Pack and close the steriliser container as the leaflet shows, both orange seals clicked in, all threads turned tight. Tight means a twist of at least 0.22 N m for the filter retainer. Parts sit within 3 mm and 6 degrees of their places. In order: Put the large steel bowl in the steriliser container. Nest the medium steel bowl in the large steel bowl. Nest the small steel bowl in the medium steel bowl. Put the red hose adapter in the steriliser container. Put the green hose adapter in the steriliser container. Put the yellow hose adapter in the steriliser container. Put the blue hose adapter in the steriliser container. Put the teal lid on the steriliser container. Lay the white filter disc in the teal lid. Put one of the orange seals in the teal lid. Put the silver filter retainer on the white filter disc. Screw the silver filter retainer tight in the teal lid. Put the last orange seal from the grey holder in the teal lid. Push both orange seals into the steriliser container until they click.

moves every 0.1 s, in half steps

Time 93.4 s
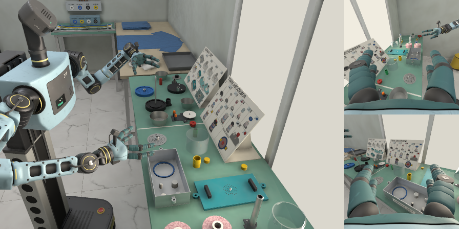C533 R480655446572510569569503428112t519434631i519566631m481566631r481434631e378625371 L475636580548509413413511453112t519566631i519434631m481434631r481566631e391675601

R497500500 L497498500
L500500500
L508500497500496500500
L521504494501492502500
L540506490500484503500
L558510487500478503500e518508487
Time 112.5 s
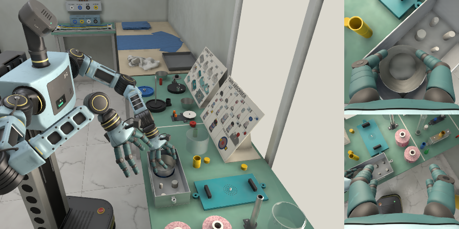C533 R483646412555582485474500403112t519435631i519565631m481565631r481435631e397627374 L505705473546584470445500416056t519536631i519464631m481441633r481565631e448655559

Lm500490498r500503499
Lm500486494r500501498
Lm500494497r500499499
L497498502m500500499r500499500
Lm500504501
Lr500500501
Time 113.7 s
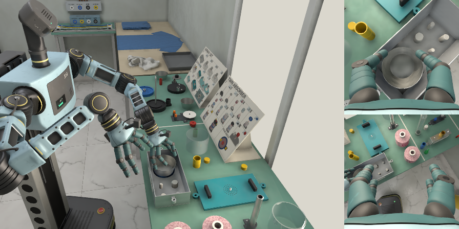C533 R483646412555582485474500403112t519435631i519565631m481565631r481435631e397627374 L505699473546584470446500416056t519536631i519464631m481434631r481566631e449653560

L498438501
L497450502
L500468503
hold
hold
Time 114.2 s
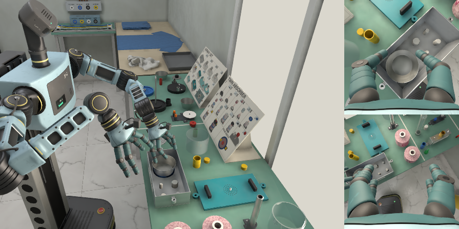C533 R483646412555582485474500403112t519435631i519565631m481565631r481435631e397627374 L505691473546584470445500416056t519536631i519464631m481434631r481566631e451649561

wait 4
R506506528500494500500 L504496529t500495500i500505500m500513500r500488500
R514514559500488500500 L514494559
R523522595500482500500 L524492596t500495500i500505500m500512500r500489500
R529528616500478500500 L531492619t500495500i500505500m500511500r500490500
R532532626500476500500 L532490631t500495500i500505500m500512500r500489500
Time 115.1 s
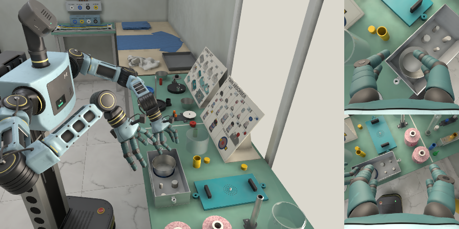C533 R487649425556582490483500401112t519435631i519565631m481565631r481436631e407630378 L509690487546584470445500416044t519530631i519469632m481449631r481553631e450648572

R533532628499474498500 L534488632m500511500r500489500e471494589
R533532628500474497500 L534488632m500511500r500490500
R533532628502474499500 L534488632m500511500r500489500
R533532628502474499500 L535488634m500512500r500489500
R533532628502474499500 L536488633m500511500r500489500
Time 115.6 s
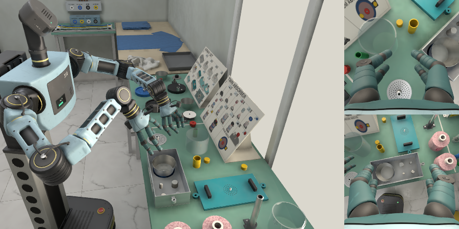C533 R495657453557582501502500400112t519435631i519565631m481565631r481435631e424636392 L517687516546584470445500416037t519526631i519473632m481466631r481537632e443646591

R533532628500474497500 L535488631m500505500r500490500
R533534628500474497500 L535488631m500505500r500495500
R533534628502474499500 L532488631r500496500
R534534627502474499500 L534488632
R534532627502474499500 L534488632
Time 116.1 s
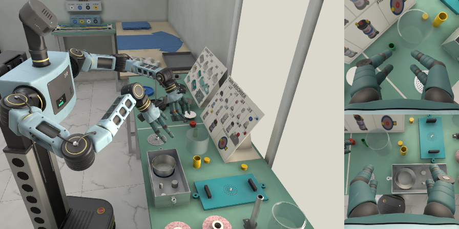C533 R502664479556582511520500402112t519435631i519565631m481565631r481435631e437639410 L524685543546584470445500416037t519526631i519473632m481473632r481528632e435641603

R533532625500474497500 L535488631
R533532625502474496500 L533494628
R533532625503474498500 L531506619
R535532624503474498500 L521526589
R534532622502474499500 L511544552
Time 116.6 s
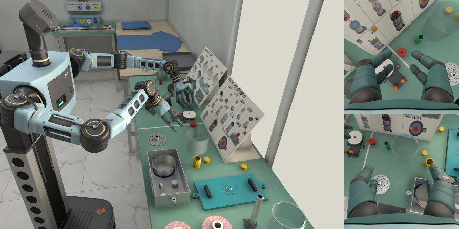C533 R511672511553582523540500409112t519435631i519565631m481565631r481435631e443639433 L533686573546584470445500416037t519526631i519473632m481474632r481527632e433640606

R534532622500474497500 L503538520
R533530618502476496500
R528524601502480496500
R521520579503484498500
R512512546
